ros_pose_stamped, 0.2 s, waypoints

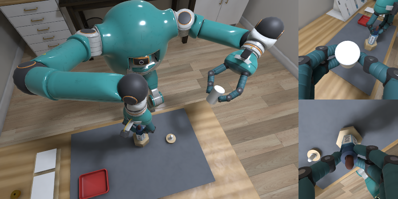R 524 -148 970, 1 0 -100, -70 -72 0, 16, tips 0 -17 144, 12 16 146, -12 16 146. L 551 102 1096, 35 -79 -51, -92 -40 0, 25, tips 0 21 145, 12 -21 147, -12 -21 146. Base. Camera 744 -187 1496, -52 18 -84, 35 94 -1
right_pose: {position: {x: 0.5240, y: -0.1480, z: 0.9704}, orientation: {x: -0.927, y: 0.376, z: -0.003, w: 0.001}}
right_gripper: {position: 0.0164}
right_thumb: {thumb_x: 0.0000, thumb_y: -0.0175, thumb_z: 0.1444}
right_index: {index_x: 0.0115, index_y: 0.0165, index_z: 0.1460}
right_middle: {middle_x: -0.0115, middle_y: 0.0156, middle_z: 0.1460}
left_pose: {position: {x: 0.5511, y: 0.1020, z: 1.0961}, orientation: {x: 0.727, y: -0.476, z: 0.415, w: 0.270}}
left_gripper: {position: 0.0250}
left_thumb: {thumb_x: 0.0000, thumb_y: 0.0215, thumb_z: 0.1448}
left_index: {index_x: 0.0115, index_y: -0.0207, index_z: 0.1466}
left_middle: {middle_x: -0.0115, middle_y: -0.0206, middle_z: 0.1461}
base: {forward: 0.0000, left: 0.0000, turn_left: 0.000}

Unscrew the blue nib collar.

right_pose: {position: {x: 0.5235, y: -0.1471, z: 0.9703}, orientation: {x: -0.989, y: 0.149, z: -0.002, w: 0.002}}
right_gripper: {position: 0.0014}
right_thumb: {thumb_x: 0.0000, thumb_y: -0.0053, thumb_z: 0.1396}
right_index: {index_x: 0.0115, index_y: 0.0057, index_z: 0.1421}
right_middle: {middle_x: -0.0115, middle_y: 0.0048, middle_z: 0.1419}
left_pose: {position: {x: 0.5512, y: 0.1021, z: 1.0961}, orientation: {x: 0.727, y: -0.476, z: 0.415, w: 0.270}}
left_gripper: {position: 0.0100}
left_thumb: {thumb_x: 0.0000, thumb_y: -0.0032, thumb_z: 0.1341}
left_index: {index_x: 0.0115, index_y: -0.0015, index_z: 0.1401}
left_middle: {middle_x: -0.0115, middle_y: -0.0016, middle_z: 0.1392}
